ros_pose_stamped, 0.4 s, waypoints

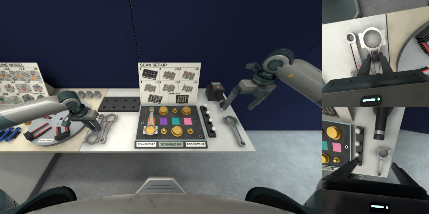R 505 -417 154, 0 0 -100, 0 -100 0, 128. L 461 410 -5, 0 0 -100, 0 100 0, 32. Base. Head 0 50. Camera 131 0 603, 64 0 -77, 0 -100 0
right_pose: {position: {x: 0.5048, y: -0.4167, z: 0.1543}, orientation: {x: -1.000, y: 0.000, z: 0.001, w: 0.000}}
right_gripper: {position: 0.1280}
left_pose: {position: {x: 0.4612, y: 0.4096, z: -0.0049}, orientation: {x: -0.001, y: 1.000, z: 0.001, w: 0.000}}
left_gripper: {position: 0.0321}
base: {forward: 0.0000, left: 0.0000, turn_left: 0.000}
head: {pan: 0.001, tilt: 0.871}

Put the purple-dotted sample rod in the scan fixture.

right_pose: {position: {x: 0.5046, y: -0.4167, z: 0.1544}, orientation: {x: -1.000, y: 0.000, z: 0.001, w: 0.001}}
left_pose: {position: {x: 0.4611, y: 0.4093, z: 0.0071}, orientation: {x: -0.001, y: 1.000, z: 0.001, w: -0.001}}
left_gripper: {position: 0.0221}
base: {forward: 0.0000, left: 0.0001, turn_left: 0.000}
head: {pan: -0.001, tilt: 0.872}
